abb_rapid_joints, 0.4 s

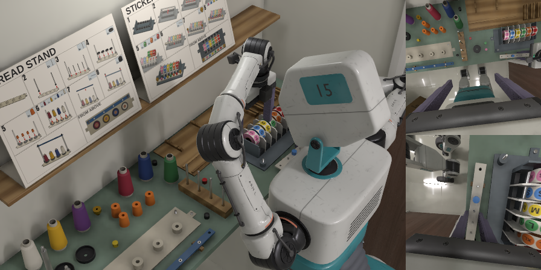R joints 83 88 -83 128 -90 90 -45, 324 -371 19, 0 0 -100, 100 -8 0, 29. L joints 152 6 -103 81 -29 97 -108, 304 -26 345, 0 0 -100, 0 -100 0, 128. Torso joints 274. Base. Camera -378 977 1382, 49 -57 -66, -77 -64 -2
T_ROB_R: MoveAbsJ [82.9,87.8,-83.0,127.9,-90.0,90.0,-45.3], vmax, fine, tool0;
T_ROB_R: g_MoveTo 29.0;
T_ROB_L: MoveAbsJ [151.7,5.7,-102.8,80.7,-29.0,96.9,-108.4], vmax, fine, tool0;
T_ROB_L: g_MoveTo 128.0;
Set_torso [274.5];
Set_base [0.0,0.0,0.0];

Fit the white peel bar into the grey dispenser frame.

T_ROB_R: MoveAbsJ [83.8,87.4,-81.9,127.9,-88.9,91.6,-45.4], vmax, fine, tool0;
T_ROB_R: g_MoveTo 0.0;
